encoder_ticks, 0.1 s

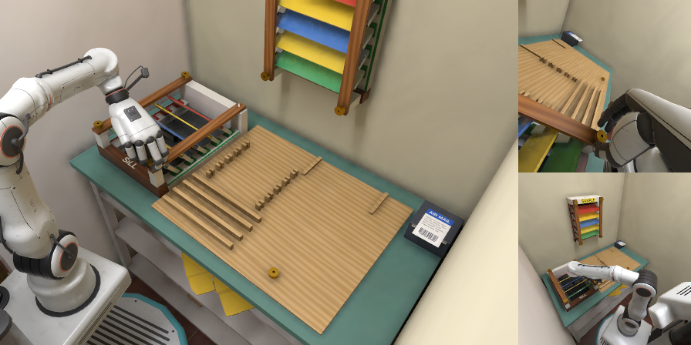R joints -12 -3 111 -73 120 88, 435 -56 150, -3 -6 -100, -40 -92 6, 31, tips 21 40 177, 34 92 178, 9 92 178, -14 57 94, -31 56 84. Torso joints 347. Base. Camera -260 -710 1034, 64 28 -72, 42 -91 2
1911,2015,3312,1218,3411,3048,31,21,40,177,34,92,178,9,92,178,-14,57,94,-31,56,84,347,0,0,2048

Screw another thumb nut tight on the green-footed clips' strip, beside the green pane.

1902,1977,3347,1226,3346,3017,31,21,40,177,34,93,178,9,92,178,-14,57,94,-30,56,84,347,0,0,2048
